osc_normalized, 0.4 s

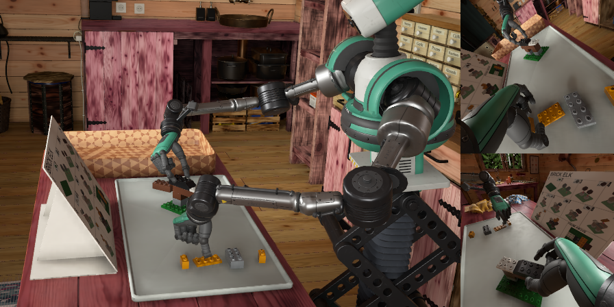R 567 -109 97, -43 41 -81, 68 74 1, 25, tips 18 18 124, 19 72 126, 7 44 65, -10 42 58, -22 41 52. L 510 230 38, -8 -3 -100, -32 95 -1, 27, tips 17 -18 106, 16 -76 108, 6 -43 74, -10 -40 66, -21 -39 60. Base. Camera 556 1507 711, -8 -95 -32, -100 7 4

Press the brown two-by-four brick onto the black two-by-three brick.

[0.096, -0.207, 0.101, -0.087, -0.094, 0.063, 0.39, -0.017, -0.005, 0.000, -0.009, 0.016, 0.000, -0.006, -0.001, 0.031, 0.001, -0.001, 0.028, 0.005, -0.016, 0.030, 0.000, 0.000, 0.000, 0.000, 0.000, 0.000, 0.44, 0.000, 0.000, 0.000, 0.000, 0.000, 0.000, 0.000, 0.000, 0.000, 0.000, 0.000, 0.000, 0.000, 0.000, 0.000, 0.000, 0.000, 0.000]
